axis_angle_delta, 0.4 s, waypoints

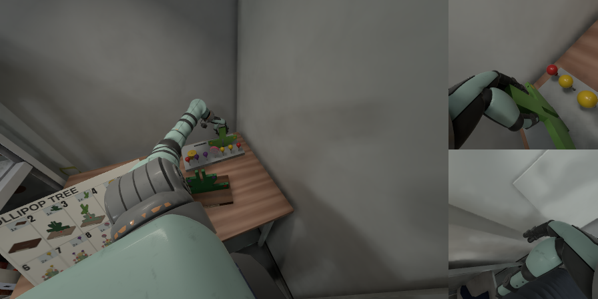R 167 -223 56, 44 86 -28, 55 -50 -67, 81, tips 13 -10 103, 18 89 104, 3 90 105. L 413 651 127, 5 -1 -100, -97 24 -5, 28, tips 13 -19 104, 18 -65 105, 3 -54 104. Base. Head 56 42. Camera 67 71 647, 38 61 -69, 83 -56 -5

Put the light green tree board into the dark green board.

right position: 0.0 0.0 0.0; rotation: 0.54 -0.84 0.01 0.1
left position: 0.0 -0.1 5.1; rotation: 0.00 0.01 1.00 4.9; gripper: 1.3; thumb: 0.2 -1.3 -0.3; index: -0.1 1.4 -0.2; middle: 0.0 0.0 0.0
head: -0.1 0.0
